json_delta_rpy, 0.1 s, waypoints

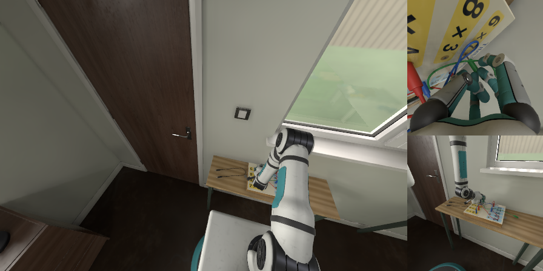R 622 -103 80, 77 -27 -58, 52 -25 82, 18, tips 0 28 100, 23 -8 146, 9 7 145, -8 8 144, -24 -7 146. Base. Camera 19 207 1016, 65 17 -74, 25 -97 0

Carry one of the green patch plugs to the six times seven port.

{"arm": {"position": {"x": -0.3, "y": -0.3, "z": -1.3}, "rotation": {"roll": 0.1, "pitch": 0.3, "yaw": 0.0}, "grip": 0.02, "thumb": {"thumb_x": 0.0, "thumb_y": -0.2, "thumb_z": -0.2}, "index": {"index_x": 0.2, "index_y": -0.1, "index_z": 0.0}, "middle": {"middle_x": -7.0, "middle_y": -2.5, "middle_z": -3.2}, "ring": {"ring_x": 6.7, "ring_y": -4.9, "ring_z": -3.9}, "little": {"little_x": 0.0, "little_y": -0.2, "little_z": -0.5}}, "base": {"forward": -0.1, "left": 0.0, "turn_left": 0.0}}
